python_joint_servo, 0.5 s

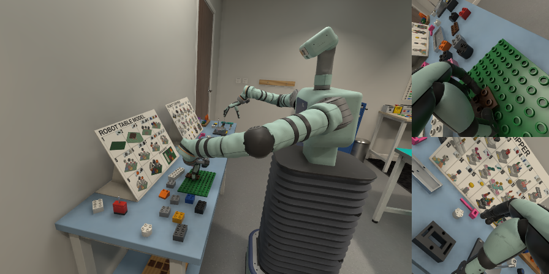R joints 13 79 2 124 88 -88 64, 440 -373 182, 0 0 -100, 100 0 0, 81, tips 13 -10 103, 18 89 104, 3 90 105. L joints 68 53 -76 69 139 -66 -57, 538 206 12, -2 3 -100, -4 100 3, 16, tips 14 -19 91, 15 -57 91, 6 -38 54. Torso joints 256. Base. Camera 352 948 483, 19 -92 -33, -98 -21 5
right.servo_j([0.230, 1.376, 0.036, 2.169, 1.536, -1.530, 1.121])
right.gripper.move(0.081)
right.move_thumb(0.013, -0.010, 0.103)
right.move_index(0.018, 0.089, 0.104)
right.move_middle(0.003, 0.090, 0.105)
left.servo_j([1.193, 0.919, -1.332, 1.200, 2.432, -1.145, -0.987])
left.gripper.move(0.016)
left.move_thumb(0.014, -0.019, 0.091)
left.move_index(0.015, -0.057, 0.091)
left.move_middle(0.006, -0.038, 0.054)
torso.move(0.256)
base.move(0.000, 0.000, 0.000)

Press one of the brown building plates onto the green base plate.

right.servo_j([0.229, 1.376, 0.037, 2.169, 1.537, -1.530, 1.121])
right.move_middle(0.003, 0.089, 0.105)
left.servo_j([1.191, 0.919, -1.333, 1.201, 2.431, -1.143, -0.989])
left.gripper.move(0.022)
left.move_thumb(0.014, -0.016, 0.090)
left.move_index(0.013, -0.064, 0.092)
left.move_middle(0.005, -0.037, 0.062)
